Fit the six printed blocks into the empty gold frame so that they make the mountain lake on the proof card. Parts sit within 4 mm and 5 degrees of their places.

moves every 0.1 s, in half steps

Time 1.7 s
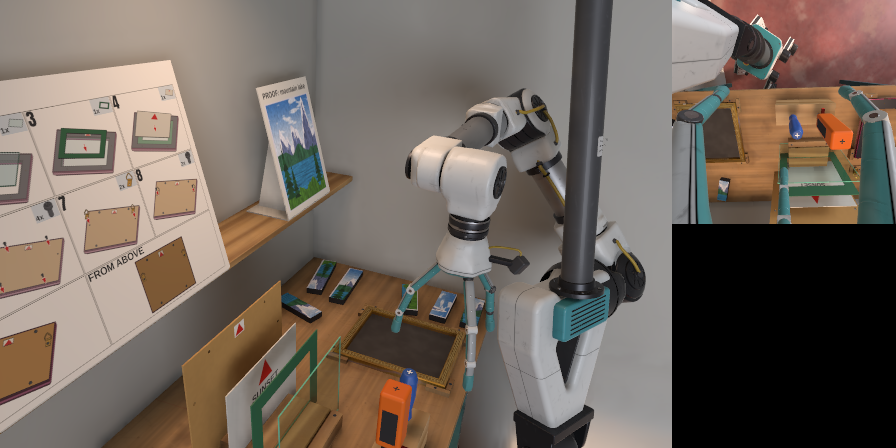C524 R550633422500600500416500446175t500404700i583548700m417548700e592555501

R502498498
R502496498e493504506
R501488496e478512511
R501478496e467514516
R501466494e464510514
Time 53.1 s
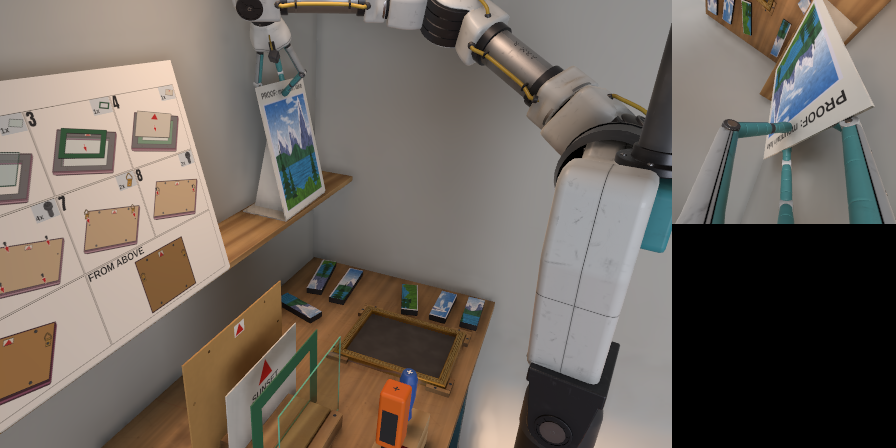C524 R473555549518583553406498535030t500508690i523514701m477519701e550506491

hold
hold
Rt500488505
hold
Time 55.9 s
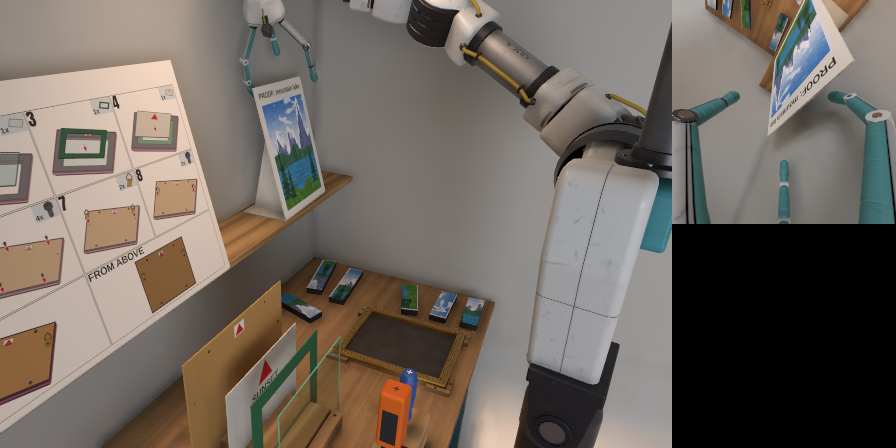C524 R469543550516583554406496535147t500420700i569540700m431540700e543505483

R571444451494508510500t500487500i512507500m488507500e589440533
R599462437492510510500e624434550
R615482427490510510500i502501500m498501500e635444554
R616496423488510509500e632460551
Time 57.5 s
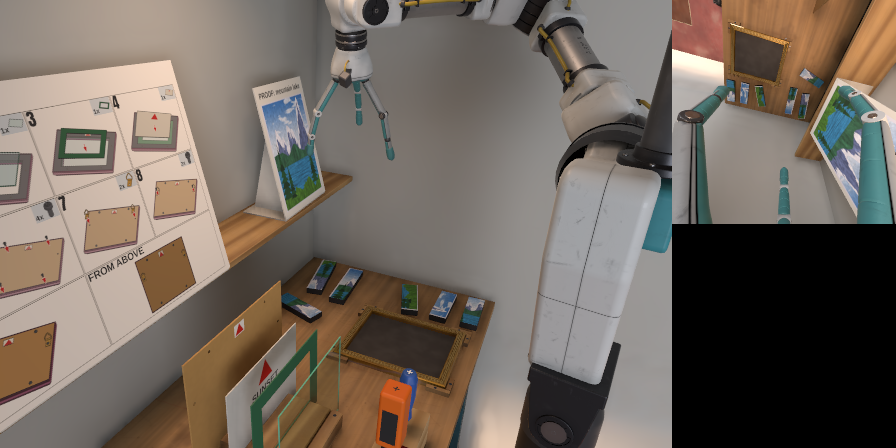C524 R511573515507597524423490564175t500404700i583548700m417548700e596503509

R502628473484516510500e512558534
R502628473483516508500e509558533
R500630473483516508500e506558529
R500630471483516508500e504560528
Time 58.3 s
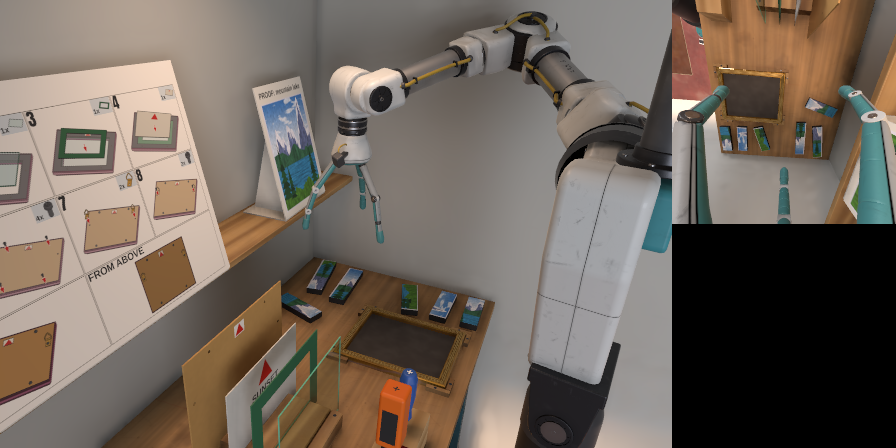C524 R510615505502600505437498577175t500404700i583548700m417548700e596520518

R501556485493508504500e505544515
hold
R501510494
hold
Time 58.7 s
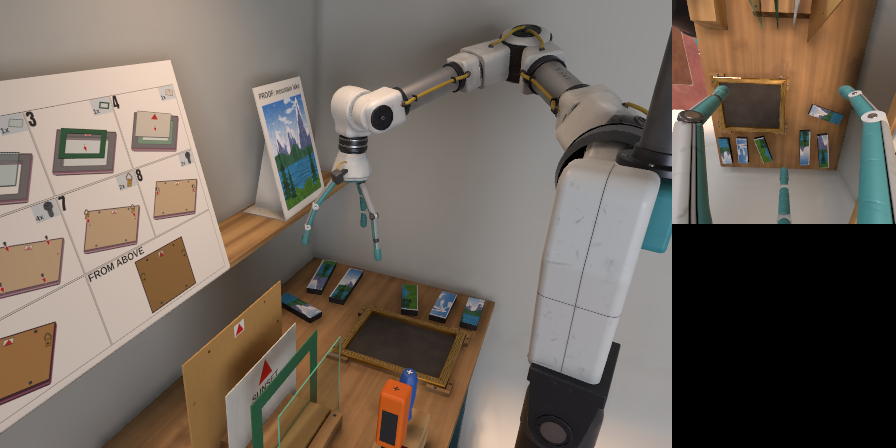C524 R510625503500600500440500580175t500404700i583548700m417548700e596525520

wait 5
R502496498
hold
hold
R516498515500492500500t500506500i495497500m505497500
R535498537500482500500t500511500i490494500m510494500
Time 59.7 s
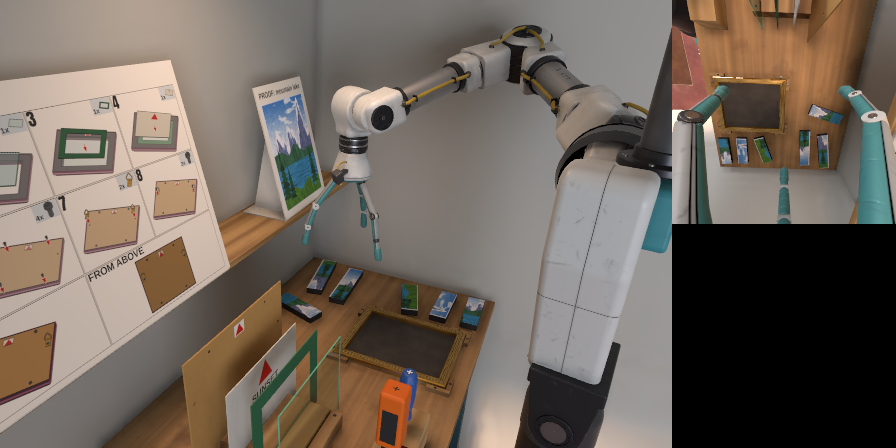C524 R511625504500600500440500580175t500405700i582548700m418548700e597526520

R562498568500470500500t500511500e585542516
R585498590500460500500t500511499i491495499m509495499e610556515
R601498605500452500500t500511499i491495499m509495499e619556509
R607498612502448500500t500511500i491495500m509494500
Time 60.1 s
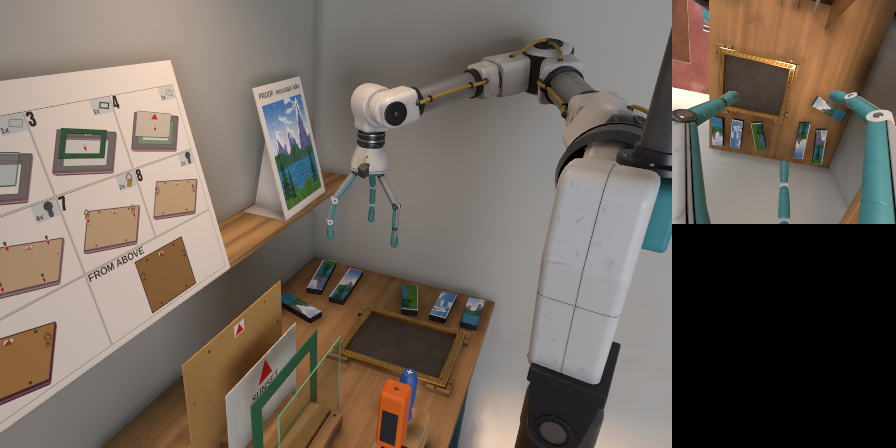C524 R522625517500600499425500566146t500421699i569540700m431540699e612533522

R608496615502446500500t500513500i490494500m510494500
R605496614502446500500t500513500i489494500m511494500
R605500614502448500500t500512500i490494500m510494500
R602512609502450498500t500512500i490494500m511494500
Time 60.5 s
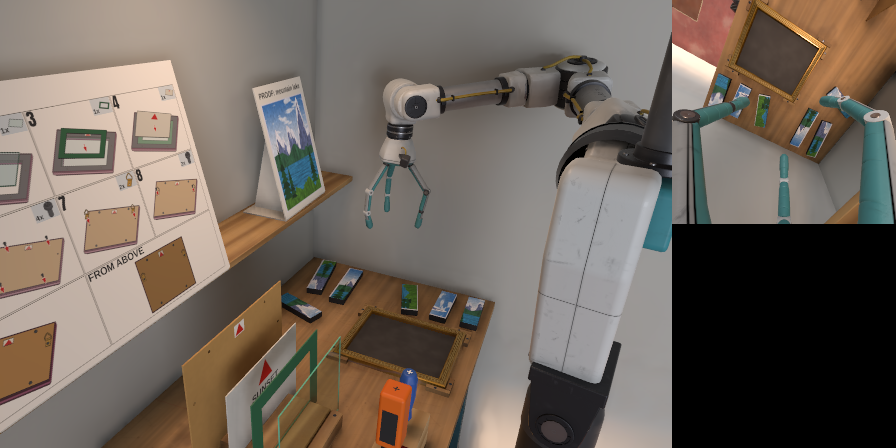C524 R540625537499600500409500541115t500437699i556532699m444532699e630540521

R588550591502456498500t500513500i490494500m511494500
R567592569502466498500t500512500i490494500m510494500
R543628546502476500500t500511500i490494500m510494500
R527644529502486500500t500505500i491495500m504497500
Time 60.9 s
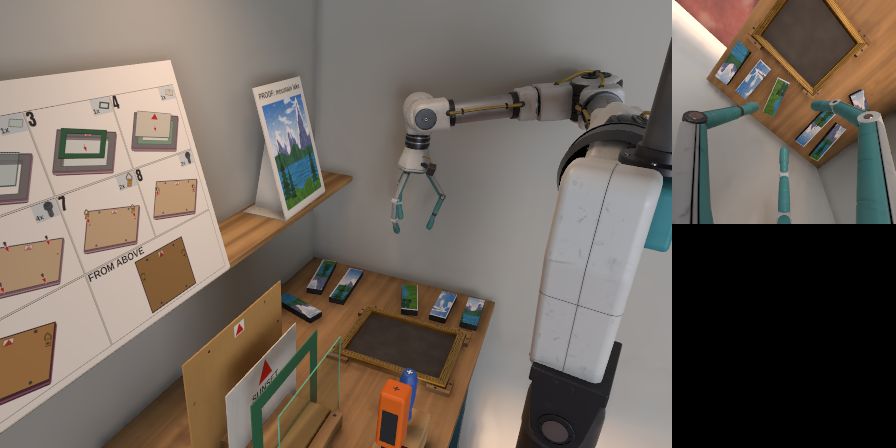C524 R552634549500600500402500521089t500451699i545526700m455526699e637547519

R518652516502492500500t500504500i496498500m504497500
R512652508502494500500m502499500
R509648504t500506499i494497499m508496499
R506640501t500501500i498499500m502499500e463548508
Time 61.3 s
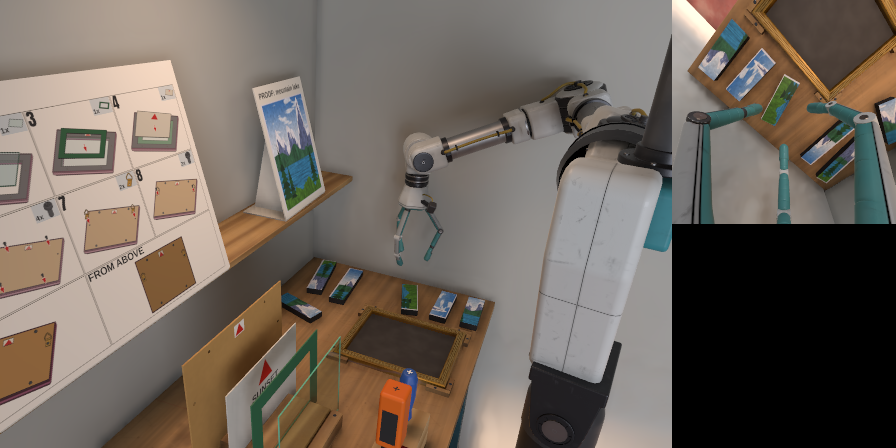C524 R555663553501600500401501516075t500457699i539523699m461522699e632552521

R504618499t500503500i496497500m504498500
R503594497500500502500t500498501i502501501m498501501
R502556498
R500526498t500498500i502501500
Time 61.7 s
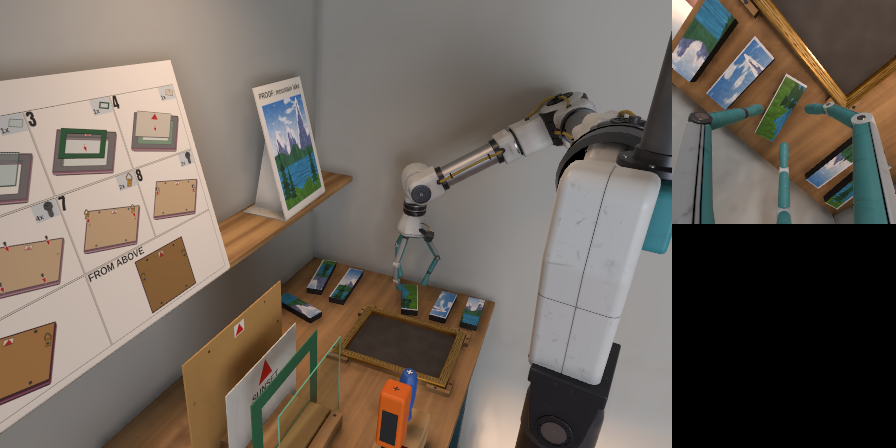C524 R555679554501600500401501515071t500458699i537521700m463521700e627558522

R499506496t500499500
hold
hold
R502524498
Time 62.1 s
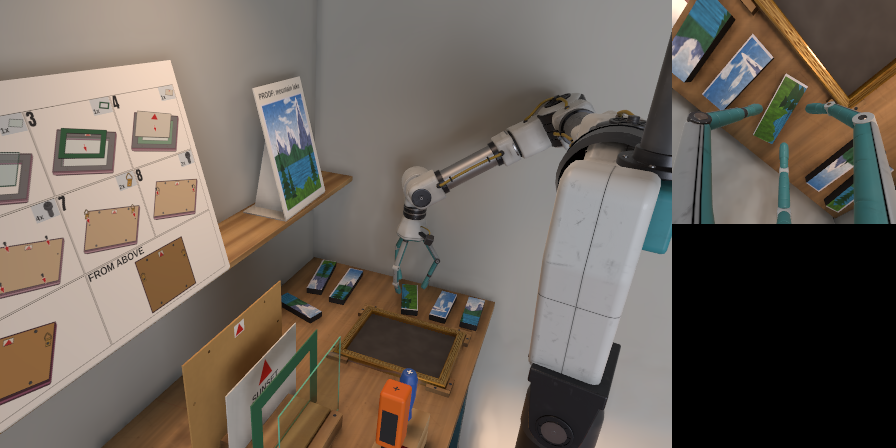C524 R555682554500600500401500515074t500457700i538522700m462522700e626559522

R502548500
R502560500
R500552498
R499532496
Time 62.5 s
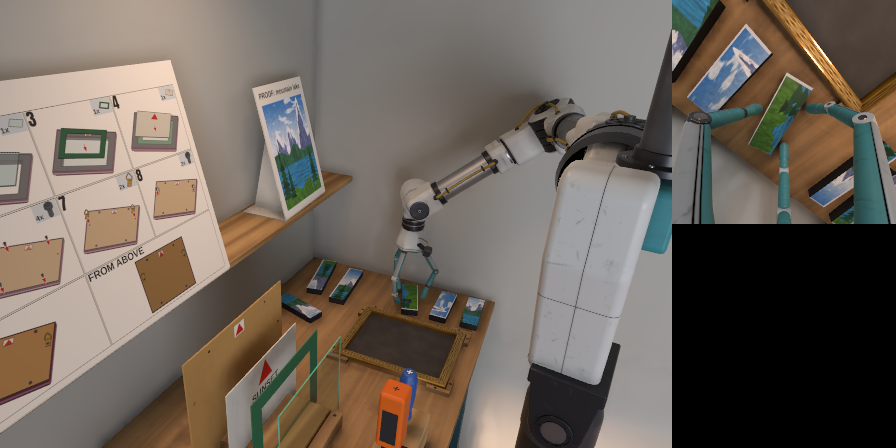C524 R555691554501600500401501515074t500457700i538522700m462522700e623562523

hold
hold
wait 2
Rt500506500i495497500m505497500
Rt500511500i490494500m510494500
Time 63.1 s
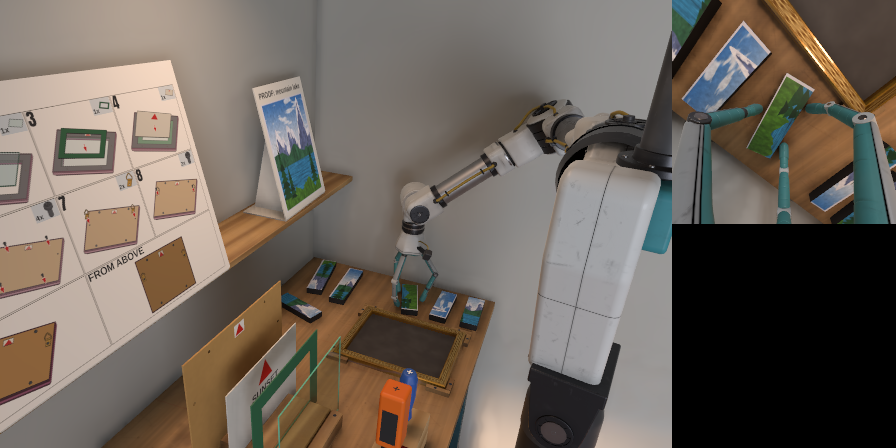C524 R555692554500600500401500515072t500458700i537521700m463521700e622563523

Rt500512500i490494500m511494500
Rt500501500i489494500m511494500
Rt500498500i501500500m511493500
Rt500506499i497497499m503496499
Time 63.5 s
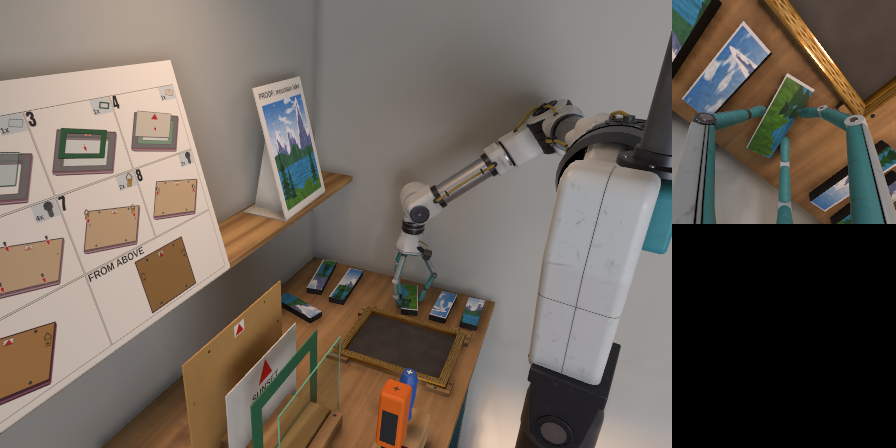C524 R555692554500600500401500515054t500462700i527517700m475516700e622563523

Rt500514497i495495498m502496498
Rt500516497i486492496m509493495
R502484498t500513497i488490496m512490495
R502462498
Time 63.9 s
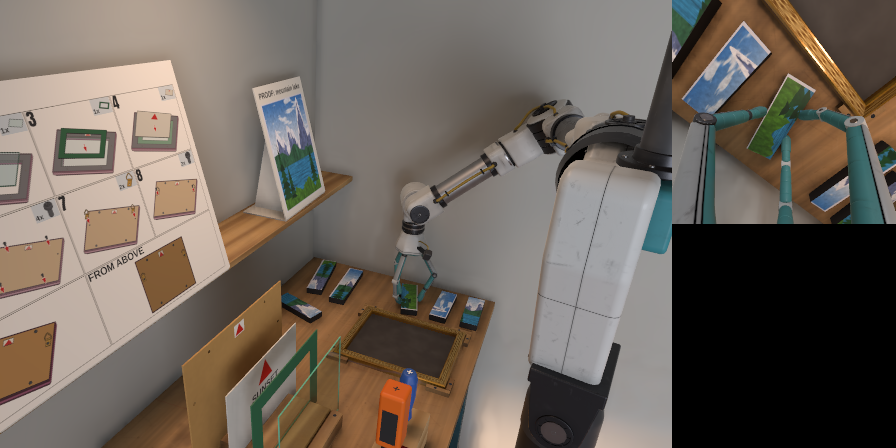C524 R555692554500600500401500515048t500465699i522517698m478517698e622563523

R503440477500502500500t500513497i496491498m508489497
R505432439500508500500i497492499m506490498
R508440398500512500500e559480487
R512462368500516500500i497491499m504489498e556490485
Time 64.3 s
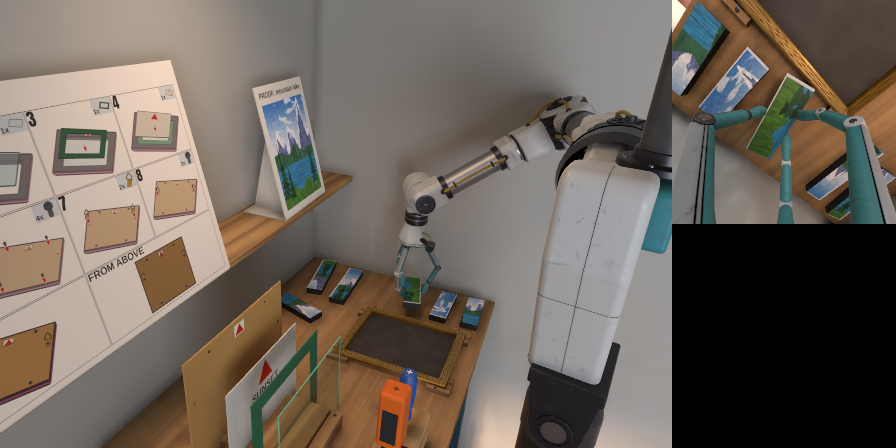C524 R556683547500600500402500519047t500464699i522516698m480516698e629560521

R514480351500518500500
R514494343500520500500
R514496343500522500500
R514498341500522500500
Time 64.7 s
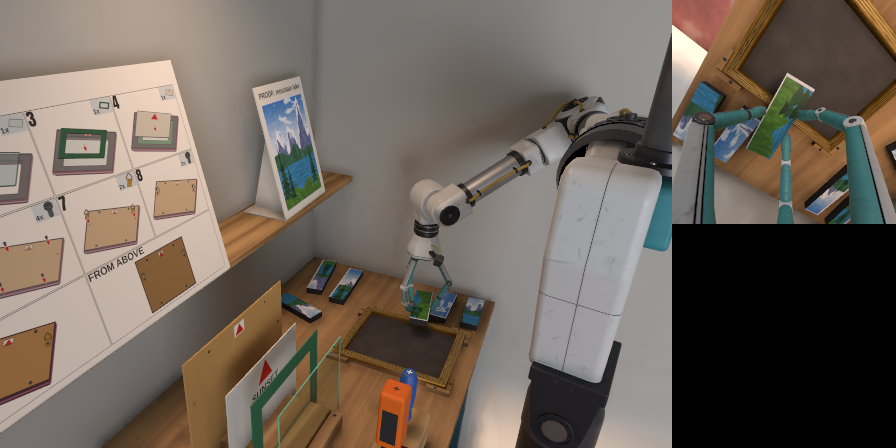C524 R558681523500600501404500529047t500464699i522516698m479516698e636560519

R512498344498520500500i498491499
R513500348498520500500i499491499m503488499
R511506366498518500500
R510516395498514500500
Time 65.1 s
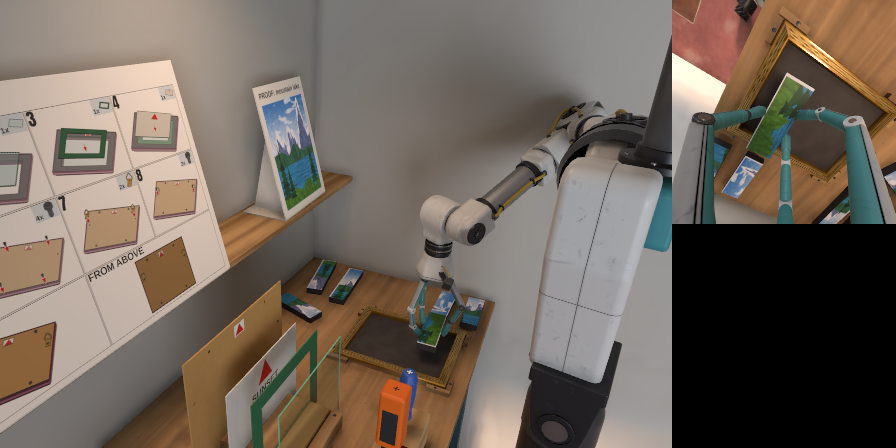C524 R560681498500600501408500540047t500463699i522516698m479516699e636563519

R505518431498510500500
R502512465
R500504484
Ri500492499m502488498
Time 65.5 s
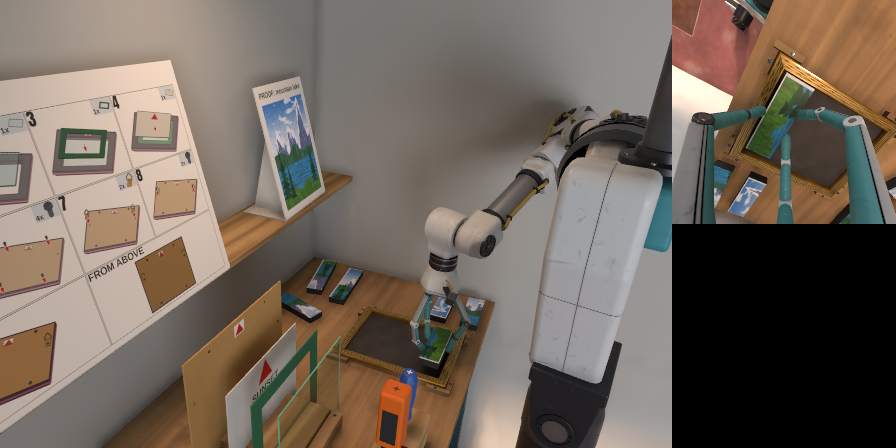C524 R561684490500600500410500544047t500463699i522515698m479515699e634565520

hold
hold
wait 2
Ri501491499m503489498
R500498500
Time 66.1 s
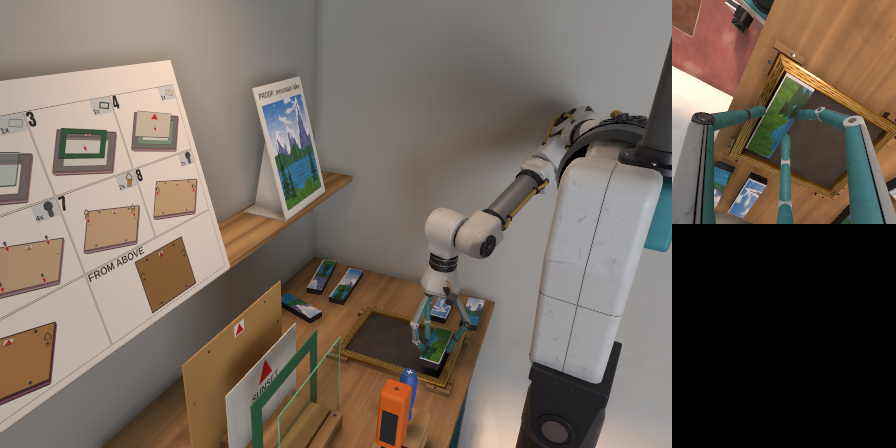C524 R561684490500600500410500544047t500463699i523515698m479515699e634565520

hold
hold
hold
hold
R500506498502500498500
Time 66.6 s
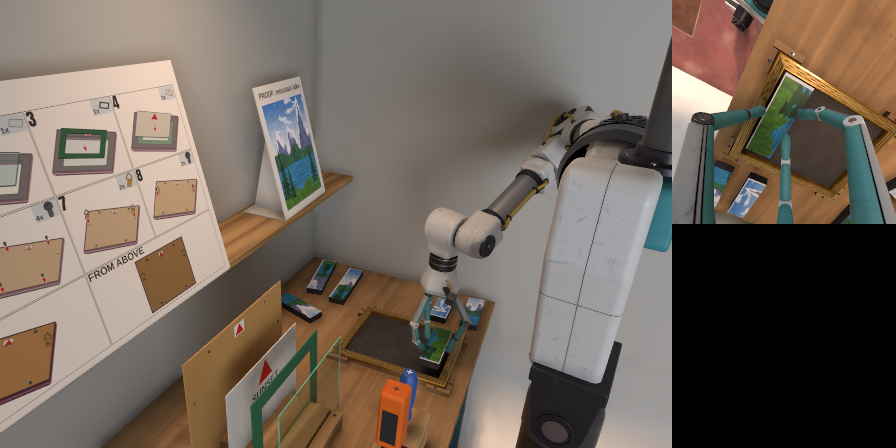C524 R561684490500600500410500544047t500463699i523515698m479515699e634565520

R500516498501500496500
R500522498
R500524498
R501520496
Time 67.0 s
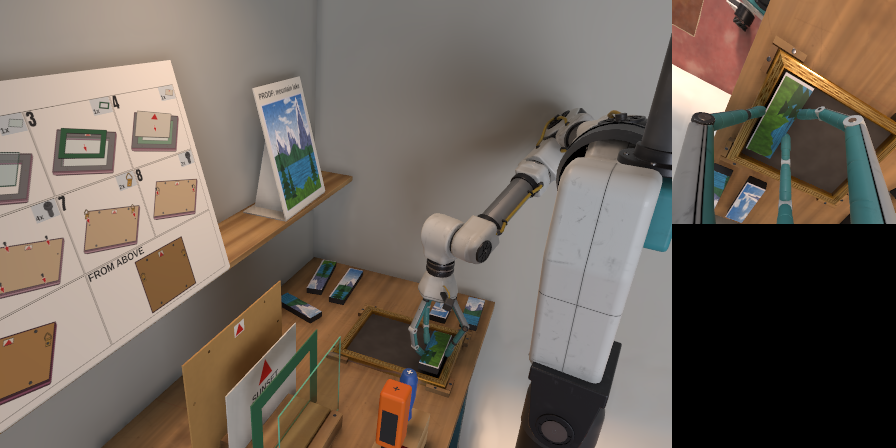C524 R561688490502600500410502544047t500463699i523515698m479515699e631567520

R502516491
R504510489e505512497
R504506489e511512495
hold
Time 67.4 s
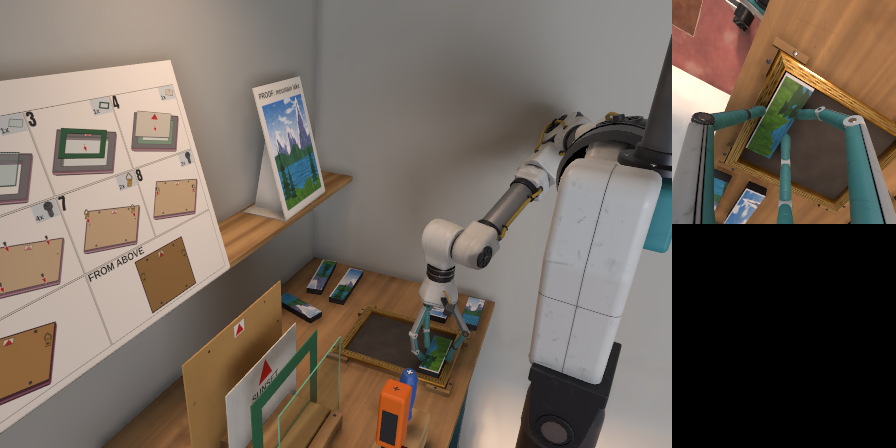C524 R561690489502600500410502544047t500463699i523515698m479515699e631569520

hold
hold
hold
R501500496t500508499i501496500m501494499
Rt500501500i500500501m501500500
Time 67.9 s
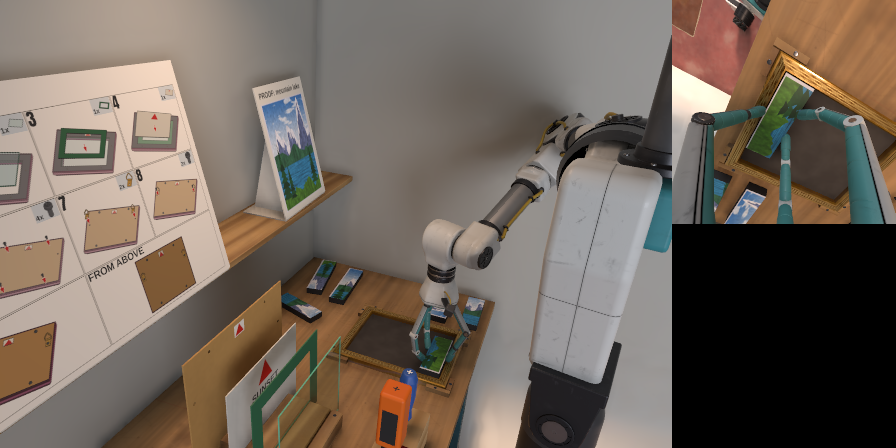C524 R561690489502600500410502544048t500463699i523515698m479516699e631569520

Rt500499500i501500500m499500500
Rt500498500i502500500m498500500
Rt500498500i503500500m498500500
Rt500497500i504501500m497501500
